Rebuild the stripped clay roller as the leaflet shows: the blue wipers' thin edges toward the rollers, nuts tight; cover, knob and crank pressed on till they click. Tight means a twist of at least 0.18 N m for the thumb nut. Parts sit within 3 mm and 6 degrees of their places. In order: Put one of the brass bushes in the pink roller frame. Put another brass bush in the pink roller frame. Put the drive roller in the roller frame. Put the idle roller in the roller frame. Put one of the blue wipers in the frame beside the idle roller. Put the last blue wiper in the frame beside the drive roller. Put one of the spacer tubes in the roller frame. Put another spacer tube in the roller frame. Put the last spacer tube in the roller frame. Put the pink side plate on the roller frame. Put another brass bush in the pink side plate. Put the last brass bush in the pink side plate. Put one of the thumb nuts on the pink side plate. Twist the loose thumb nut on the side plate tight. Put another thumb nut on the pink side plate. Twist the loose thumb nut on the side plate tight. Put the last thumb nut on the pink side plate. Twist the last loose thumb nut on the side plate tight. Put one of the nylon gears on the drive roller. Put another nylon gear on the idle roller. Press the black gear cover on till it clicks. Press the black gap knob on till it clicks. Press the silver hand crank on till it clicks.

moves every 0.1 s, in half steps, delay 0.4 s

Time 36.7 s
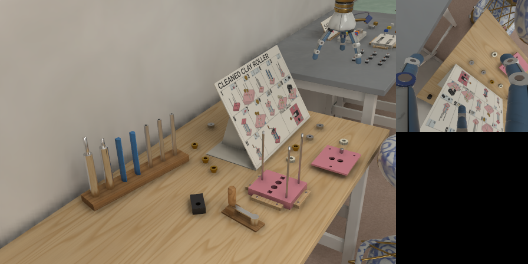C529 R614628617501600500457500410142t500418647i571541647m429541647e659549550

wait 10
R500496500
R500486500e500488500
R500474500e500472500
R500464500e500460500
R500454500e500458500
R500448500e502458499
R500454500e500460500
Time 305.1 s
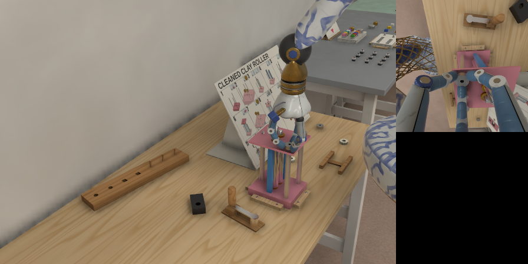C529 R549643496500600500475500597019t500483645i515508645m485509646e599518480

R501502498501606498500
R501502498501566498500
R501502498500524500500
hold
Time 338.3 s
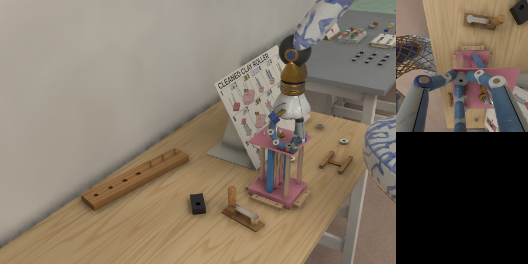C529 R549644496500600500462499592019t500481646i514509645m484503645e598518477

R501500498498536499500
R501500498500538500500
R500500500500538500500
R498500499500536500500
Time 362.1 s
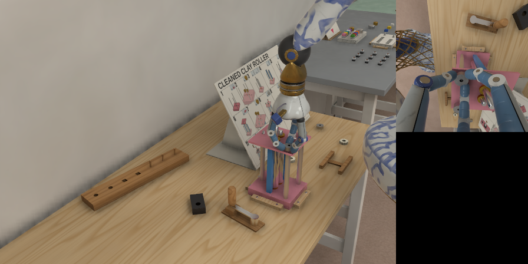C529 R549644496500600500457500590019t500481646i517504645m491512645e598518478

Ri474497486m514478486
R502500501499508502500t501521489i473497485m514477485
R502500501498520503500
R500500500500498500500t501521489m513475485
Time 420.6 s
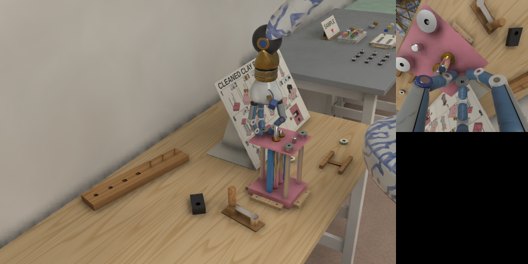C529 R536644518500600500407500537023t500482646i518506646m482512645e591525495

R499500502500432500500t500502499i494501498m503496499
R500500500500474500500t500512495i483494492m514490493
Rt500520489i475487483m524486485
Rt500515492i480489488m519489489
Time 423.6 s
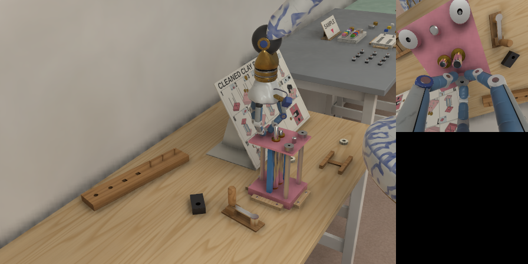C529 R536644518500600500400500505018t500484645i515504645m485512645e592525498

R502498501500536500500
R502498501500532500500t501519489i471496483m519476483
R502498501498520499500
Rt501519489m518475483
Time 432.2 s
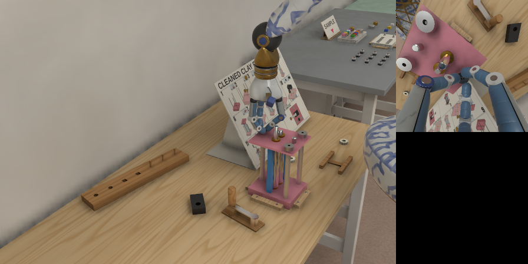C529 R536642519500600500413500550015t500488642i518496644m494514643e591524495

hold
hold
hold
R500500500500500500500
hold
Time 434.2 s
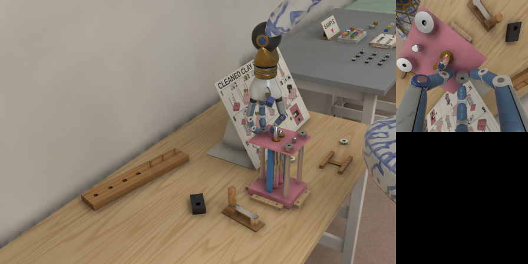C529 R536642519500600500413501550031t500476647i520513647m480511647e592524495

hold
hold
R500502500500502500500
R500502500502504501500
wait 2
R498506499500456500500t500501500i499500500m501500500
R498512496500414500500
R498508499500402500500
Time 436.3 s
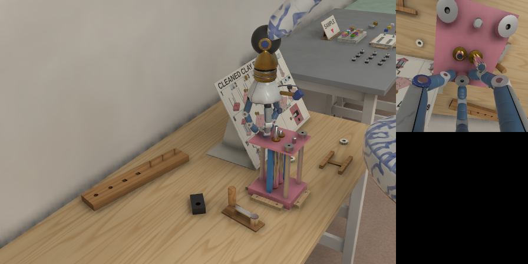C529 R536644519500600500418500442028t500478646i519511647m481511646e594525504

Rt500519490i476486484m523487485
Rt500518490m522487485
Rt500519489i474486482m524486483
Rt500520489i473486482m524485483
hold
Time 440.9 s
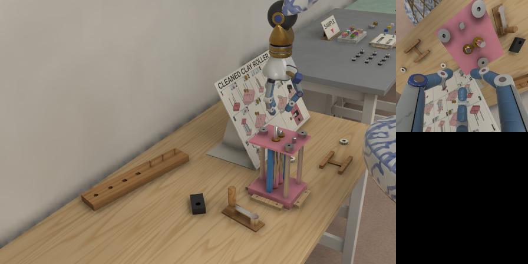C529 R549632528500600499402500518038t500473646i523513646m477514646e605517499

R582544558503496499500
R581544560502496501500
R581542560500496500500
R582542558501496498500
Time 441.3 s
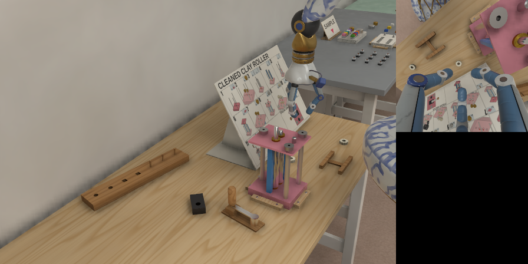C529 R567642541500600499401500515040t500472646i524514646m476514646e609518507

R582544558501496498500
R579544559502496501500
R577548557502496501500
R574556555503496499500
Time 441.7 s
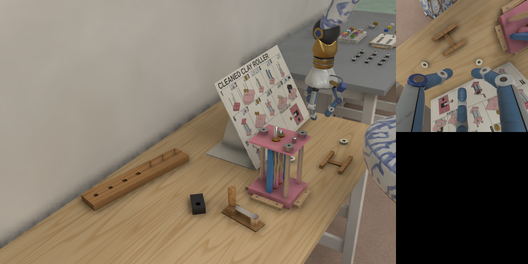C529 R585652554500600499401500512040t500472646i524514646m476514646e613521518

R563568546
R546576535501498498500
R527568520
R511552509
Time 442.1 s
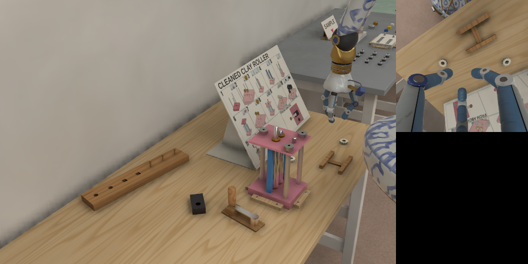C529 R603662567499600499400500508040t500472646i524514646m476514646e620527531

R503526502502500501500
R500508500
hold
hold
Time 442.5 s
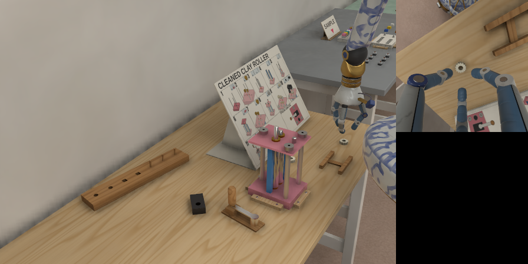C529 R613677574500600499400500506040t500472646i524514646m476514646e623539545

hold
hold
R500520500
R500538500
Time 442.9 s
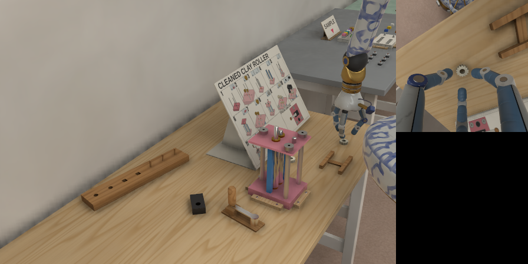C529 R614681575500600500400500506040t500472646i524514646m476514646e623542547

R500538500
R500528500
R501516498
hold
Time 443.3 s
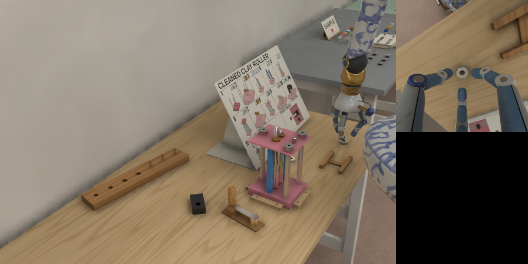C529 R614684575500600500400500506040t500472646i524514646m476514646e623543548

hold
Rt500502500i498499500m502499500
Rt500504500i496498500m504497500
Rt500505500
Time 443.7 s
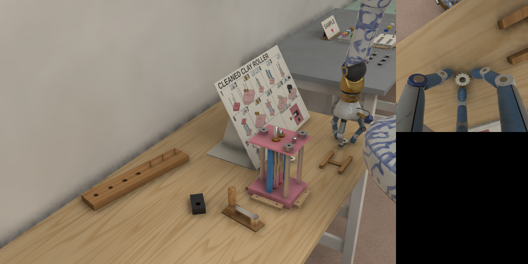C529 R614689574500600500400500506040t500473646i524514646m476514646e622548551

Rt500505500i496498500m504497500
Rt500504500i496498500m504498500
Rt500504500i496498500m504498500
Rt500504500i496498500m504498500
Rt500504500i496498500m504498500
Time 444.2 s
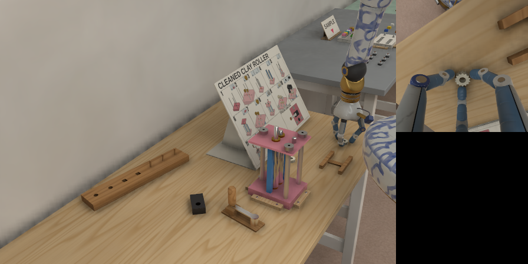C529 R614689574500600500400500506032t500477646i521512646m479512646e622548551

Rt500501500i500499500m501500500
Rt500503499i496497498m504497498
Rt500506497i492495496m509495496
Rt500508496i489494494m511493494
Rt500508496
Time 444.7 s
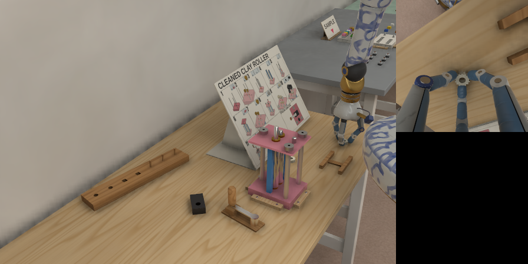C529 R614689574500600500400500506023t500481647i517510647m483510647e622548551

Rm510494495
hold
hold
R500480500
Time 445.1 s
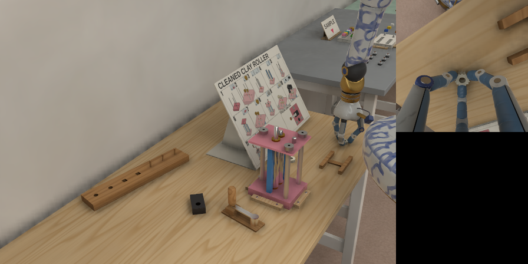C529 R614689574500600500400500506021t500482646i516509646m484509646e622548551

R497456498
R487436487
R475426476500502500500e484438447
R459424464498504499500
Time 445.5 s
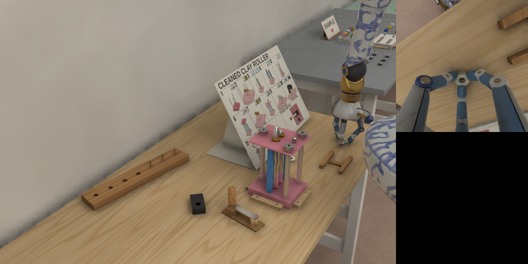C529 R614689574500600500400500506021t500482646i516509646m484509646e622548551

R448430452498504499500
R441440445498506499500
R436448441498506499500
R432452439498506499500
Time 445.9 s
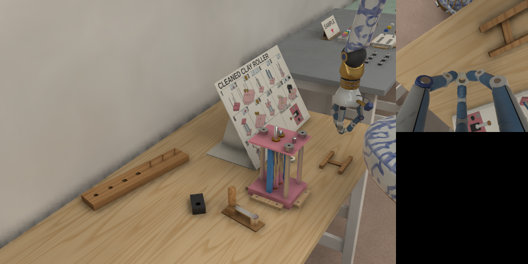C529 R610674571500600500400500508021t500482646i516509646m484509646e621537543

R431452438498506499500
R432452439499506502500
R431452441499506502500
R434454440498506499500
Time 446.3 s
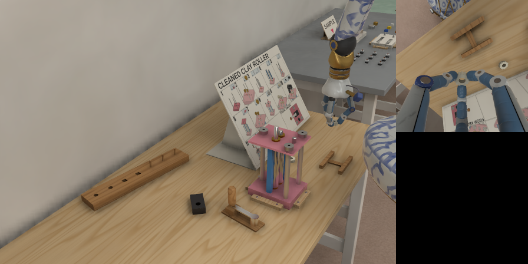C529 R596661559500600500401500512021t500482646i516509646m484509646e614526528

R432454439498504499500
R432452439499504502500
R434452440499506502500
R434454440498506499500
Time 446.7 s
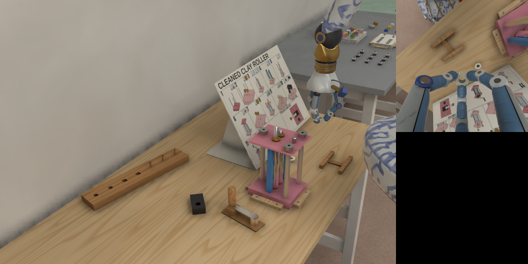C529 R579649544500600500402500517021t500482646i516509646m484509646e610518510

R431454441498506499500
R429452440497506501500
R432454439499506502500
R436466441500506500500
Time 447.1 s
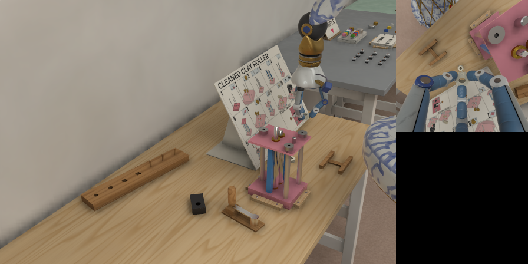C529 R566640532500600500402500521021t500482646i516509646m484509646e610515501

R441480447
R459504464497504501500
R477522480
R492518495
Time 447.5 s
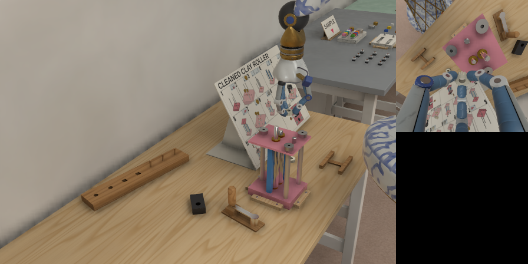C529 R551630519500600500403500526021t500482646i516509646m484509646e609514494

R498506499
hold
hold
R501504491
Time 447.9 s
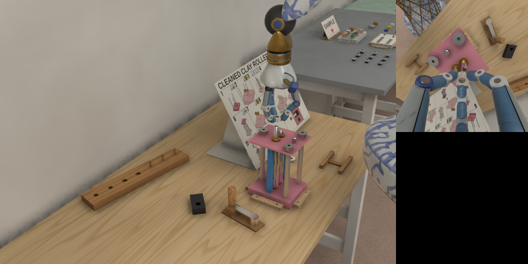C529 R543631512501600499404501528021t500482646i516509646m484509646e603516492

R502510482500502500500
R500508486
Ri491495496
hold
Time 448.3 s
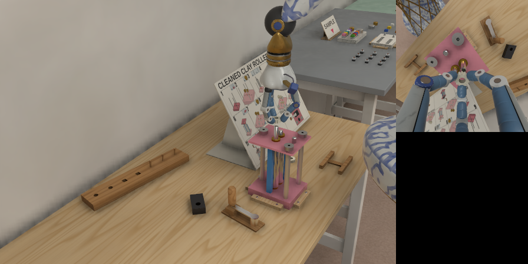C529 R543631512500600499404500528021t500482646i516509646m484509646e603517492

hold
hold
R500502500500502500500
R500504500
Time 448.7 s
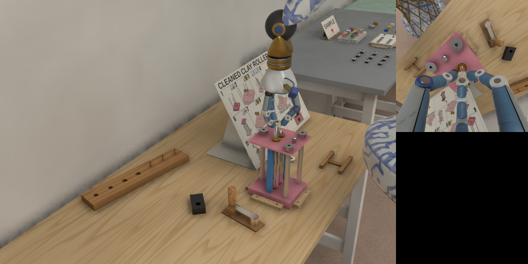C529 R543633509500600499404500529021t500482646i516509646m484509646e602517492

R500506500
R500508500
R500510500
R500508500
hold
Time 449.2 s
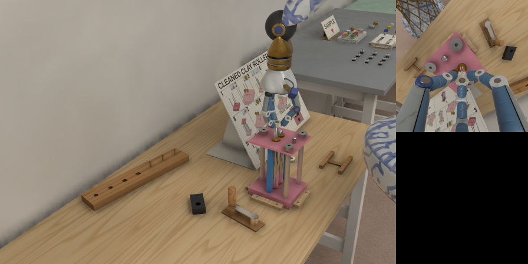C529 R543633509500600499404500530021t500482646i516509646m484509646e602517492

hold
hold
R500512500
R500524500
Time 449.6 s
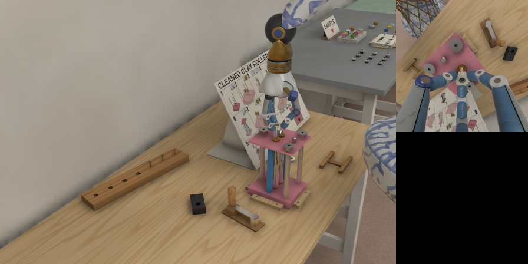C529 R543635509500600499404500530021t500482646i516509646m484509646e601518492

R500528500
R500524500
R503520499
R502516501
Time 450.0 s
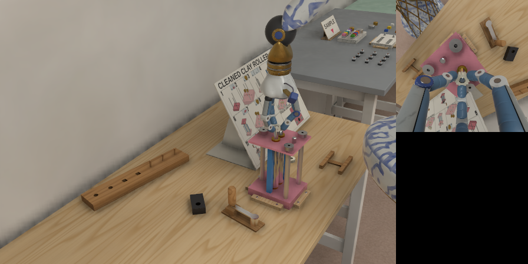C529 R543637509500600499404500529021t500482646i516509646m484509646e600518492

R500510500
hold
hold
Rt500506497i493496497m508496496
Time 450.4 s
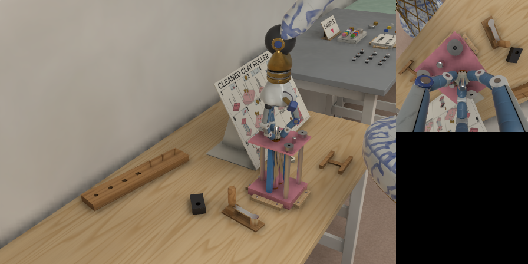C529 R543642509500600499404500529021t500482646i516509646m484509646e597520493

Rt500502499i498498499m503499499
Rt500499500i501500500m499500500
Rt500499500i501501500m499500500
Rt500498500i501501500m498501500
Rt500498500i502501500m498501500
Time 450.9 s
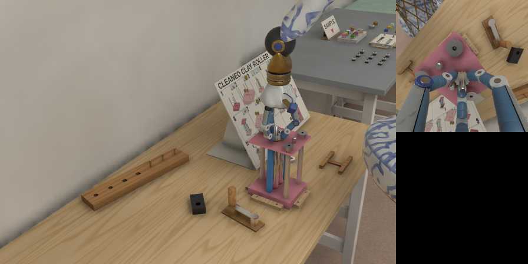C529 R543643509500600499404500529021t500482646i516509646m484509646e597520493

hold
Ri501501500
Rt500499500m499501500
Rt500499500m499501500
Rt500499500
hold
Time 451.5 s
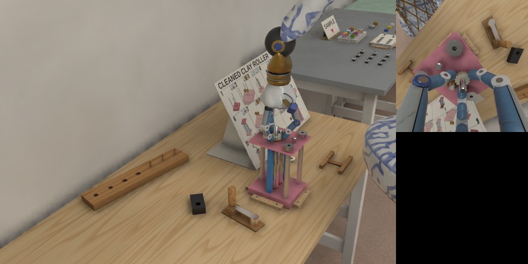C529 R543643509500600499404500529028t500478646i519511646m481511646e597520493

Rt500499500i501500500
R500496500
R500476500
R502452501t500497500i503502500m497502500
R504430505e538476482
R507422514500498500500t500497500
R518448535500494500500t500497500i503502500m497501500
R532482561501492498500i502501500
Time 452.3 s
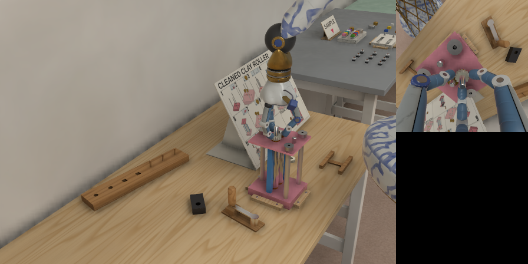C529 R543639509500600499404500529030t500477646i520511646m480512646e598520493

R536514576501490498500
R539536580500488500500
R540550578500488500500
R539558576500488500500
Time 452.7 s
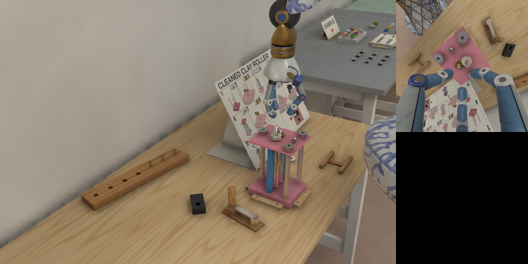C529 R546627515499600500404500527038t500473646i523513646m477513647e607515491

R537562572502488501500
R533568567502490501500
R529576557503492499500
R523584549503492499500
